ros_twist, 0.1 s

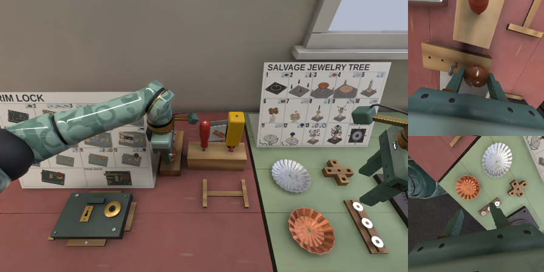R 341 -323 226, 0 1 -100, 89 -46 0, 60. L 524 111 84, 2 -1 -100, -100 0 -2, 51. Base. Head 0 48. Camera 164 0 565, 67 0 -74, 0 -100 0

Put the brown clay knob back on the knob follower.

right_twist: {linear: {x: 0.000, y: 0.000, z: 0.000}, angular: {x: 0.00, y: 0.00, z: 0.00}}
right_gripper: {position: 0.060}
left_twist: {linear: {x: -0.005, y: 0.005, z: 0.142}, angular: {x: 0.01, y: -0.01, z: -0.04}}
left_gripper: {position: 0.041}
cmd_vel: {linear: {x: 0.000, y: 0.000}, angular: {z: 0.00}}
head: {pan: 0.00, tilt: 0.00}
